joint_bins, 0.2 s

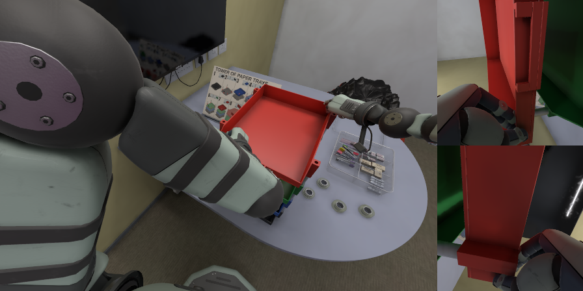R joints 140 12 -21 90 -50 10 -81, 663 -273 360, 78 -14 -61, 37 89 26, 0, tips 11 30 104, 20 41 105, 5 44 106, -9 36 47. L joints 153 -11 59 124 73 8 -1, 460 54 336, 41 57 -71, -89 42 -18, 0, tips 12 -30 105, 20 -41 105, 4 -43 106, -8 -36 47. Torso joints 726. Base. Camera 131 12 707, 65 13 -75, 19 -98 0

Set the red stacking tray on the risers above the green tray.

128 128 128 128 128 128 128 0 128 128 128 128 129 128 128 128 128 128 128 128 129 128 128 128 128 127 128 0 128 129 128 128 127 128 128 127 128 128 128 128 128 128 128 128
